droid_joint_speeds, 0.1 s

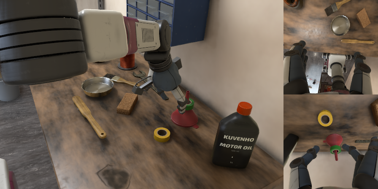R joints 122 35 60 78 94 54 129, 758 -249 110, 36 4 -93, -7 100 2, 62, tips 0 -41 145, 23 101 131, 0 39 146, -23 101 131. L joints 150 24 52 94 -51 -75 141, 583 133 266, 0 0 -100, 0 -100 0, 126, tips 0 76 145, 23 -74 147, 0 -74 147, -23 -74 147. Torso joints 125. Camera 376 -718 522, 43 72 -54, 87 -50 2

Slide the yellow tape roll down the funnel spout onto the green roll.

[-0.05, 0.20, -0.18, 0.42, -0.30, -0.20, 0.25, 0.50, 0.000, 0.000, 0.000, 0.000, 0.000, 0.000, 0.000, 0.000, 0.000, 0.000, 0.000, 0.000, 0.00, 0.01, 0.00, 0.00, 0.00, 0.00, -0.01, 0.00, 0.000, 0.000, 0.000, 0.000, 0.000, 0.000, 0.000, 0.000, 0.000, 0.000, 0.000, 0.000, 0.000]
